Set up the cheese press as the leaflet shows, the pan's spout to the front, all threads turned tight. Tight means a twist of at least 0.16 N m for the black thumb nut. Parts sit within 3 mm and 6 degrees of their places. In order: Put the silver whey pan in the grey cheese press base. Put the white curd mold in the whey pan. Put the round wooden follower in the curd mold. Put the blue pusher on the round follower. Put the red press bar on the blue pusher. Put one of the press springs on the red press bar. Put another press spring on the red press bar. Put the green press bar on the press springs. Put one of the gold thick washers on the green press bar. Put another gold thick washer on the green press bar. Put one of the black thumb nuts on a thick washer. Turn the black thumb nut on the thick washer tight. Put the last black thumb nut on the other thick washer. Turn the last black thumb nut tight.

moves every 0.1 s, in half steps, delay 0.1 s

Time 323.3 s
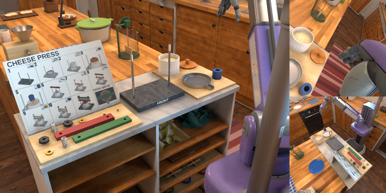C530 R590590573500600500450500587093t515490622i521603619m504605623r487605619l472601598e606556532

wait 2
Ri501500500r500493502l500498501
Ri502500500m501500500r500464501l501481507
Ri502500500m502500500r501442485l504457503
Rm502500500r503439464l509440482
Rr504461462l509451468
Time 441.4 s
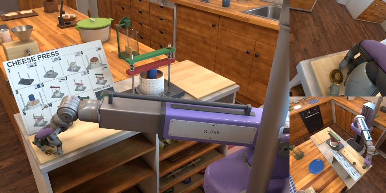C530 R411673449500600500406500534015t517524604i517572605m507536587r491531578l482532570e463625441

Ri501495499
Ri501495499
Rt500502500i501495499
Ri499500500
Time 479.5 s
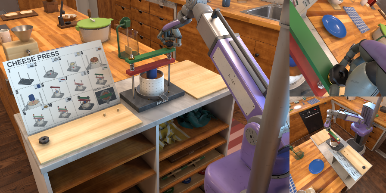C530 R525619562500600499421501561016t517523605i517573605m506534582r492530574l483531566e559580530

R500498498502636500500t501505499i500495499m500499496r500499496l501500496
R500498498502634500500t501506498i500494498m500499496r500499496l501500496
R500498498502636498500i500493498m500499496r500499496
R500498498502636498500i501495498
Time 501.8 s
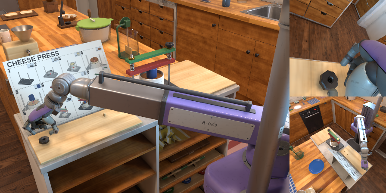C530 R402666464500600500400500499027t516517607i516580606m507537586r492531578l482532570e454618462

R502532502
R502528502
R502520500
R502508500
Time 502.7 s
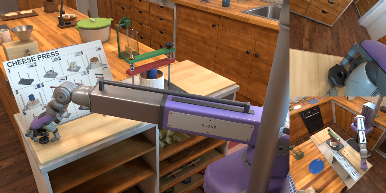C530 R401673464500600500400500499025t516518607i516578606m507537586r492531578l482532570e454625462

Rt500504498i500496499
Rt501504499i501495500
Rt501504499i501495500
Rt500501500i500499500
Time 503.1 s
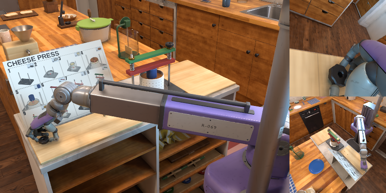C530 R401673464500600500400500499018t517522605i517574606m507537586r492531578l482532570e454625462

Rt500503499i500497498m500499499r500499498l500500499
Rt500506498i500494497m500498496r500499496l501499496
Rt500507498i501492497
Rt500508498m500498496r500499496l502499496
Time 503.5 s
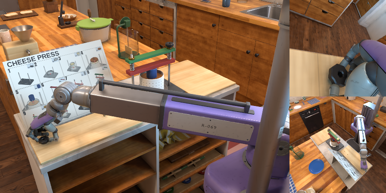C530 R401673464500600500400500499016t517523604i517573605m507535584r492531576l482532568e454625462

Ri501492498m500498496r500499496l501499496
Rm500498496r500499496
Rm500499496r500499496l501499496
Ri501492497m500499496r500499496l501500496
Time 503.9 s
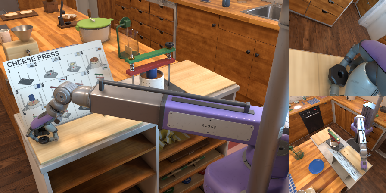C530 R401673464500600500400500499015t517523605i517572605m507533579r492529572l483531563e454625462

R502494500t501508497m500499496r500499496
R502474500m500499496r500499496l500500497
R506448503m500499496r500499496l500500498
R519422514
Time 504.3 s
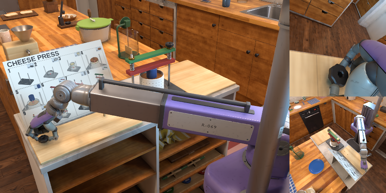C530 R401670464500600500400500499014t517523605i517572605m507532574r492528568l484530559e454624462

R535408529500498500500m500500497r500500497l500501499
R553406545
R566412556498496500500
R574422563
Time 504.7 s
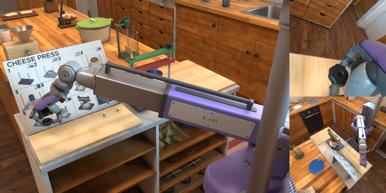C530 R409654470500600500400500498014t517523605i517572605m507532571r492528565l483531557e459610466

R579426565m500501499r500501498
R581430566500498498500
R583434568
R583438570
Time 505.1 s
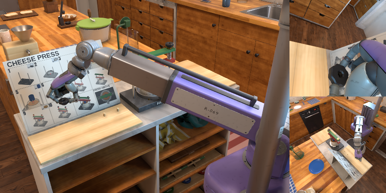C530 R424640482500600499400500496014t517523604i517572605m507533570r492529564l483531556e472598477

R585442572502498500500
R586444574
R588446574
R587450572500498498500
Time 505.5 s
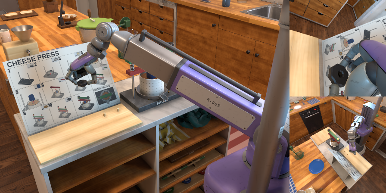C530 R440629496500600500400500495014t517523604i517572605m507533570r492529564l483531556e487589489

R590450574
R588452576
R588454578
R590456578500498500500
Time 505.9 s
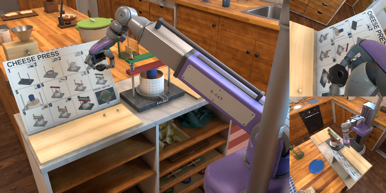C530 R456620510500600500400500494014t517523604i517572605m507533570r492529564l483531556e501581500

R590460578
R590464580500498498500
R588470578
R575482567
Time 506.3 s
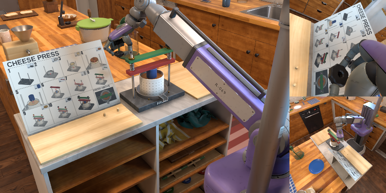C530 R474612525500600500400500493014t517523604i517572605m507533570r492529564l483531556e515575513

R559494552
R535510533500498500500
R515522515
R504520504
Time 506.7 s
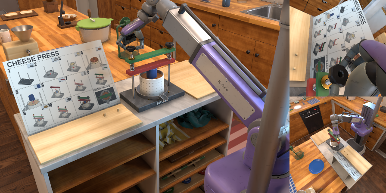C530 R483612534500600500400500492014t517523604i517572605m507533570r492529564l483531556e524574523

hold
hold
Rt499508497
hold
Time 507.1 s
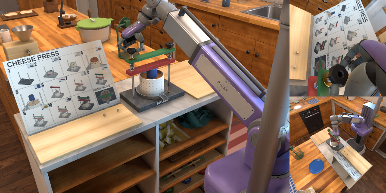C530 R483614534500600500400500492014t517523604i517572605m507533570r492529564l483531556e525576523

R502500500
R502504500
R502506500
R502508500
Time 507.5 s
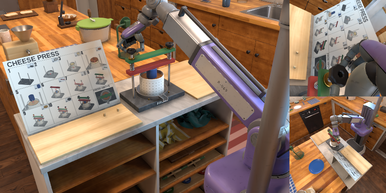C530 R483615534500600500400500492014t516523604i517572605m507533570r492529564l483531556e525576523

R502508500
R502508500
R504508500
R504508500
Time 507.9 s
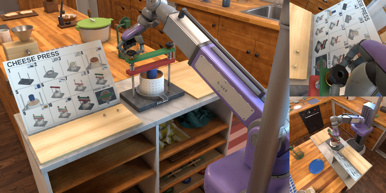C530 R483617534500600500400500492014t516523604i517572605m507533570r492529564l483531556e525578523

R502506500
R502498500
hold
hold
hold
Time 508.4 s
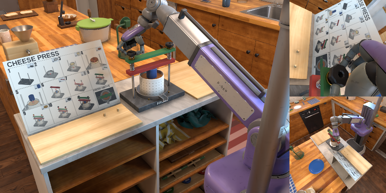C530 R483618534500600500400500492014t516524604i517572605m507533570r492529564l483531556e525579523

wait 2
R504498500500550498500
R504498500500600498500
R506498497502630500500
R504498498502632500500
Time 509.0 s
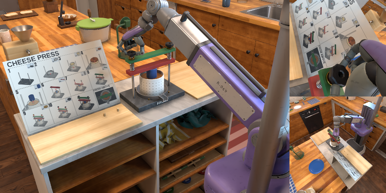C530 R483618534501600499405501532014t516524604i517572605m507533570r492529564l483531556e525579516

R504498498502634500500
R504498498502634500500
R504498498504636500500
R502498498502636498500t501505499i501494499
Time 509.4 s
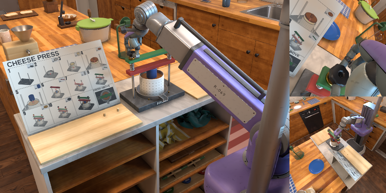C530 R484618534500600499465501594014t516524604i517572605m507533570r492529564l483531556e517580498

R502498498502636498500t500502500i500498500
R502498498502628498500t500499500i500501500r500500501
R502498500502586498500r500500501
R502498500500532498500t500499500r500500499
